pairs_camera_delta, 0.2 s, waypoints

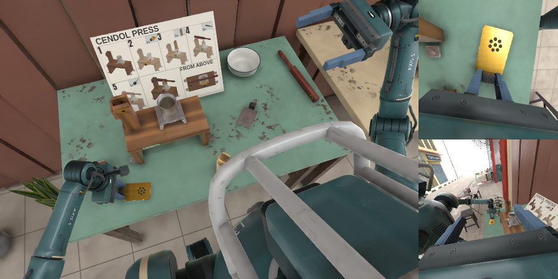R 216 -197 511, -94 33 0, -30 -87 39, 110. L -295 174 846, 21 42 88, 7 89 -44, 29. Base. Camera 848, 0 -45 -89

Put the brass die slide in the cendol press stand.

L: grip=-29
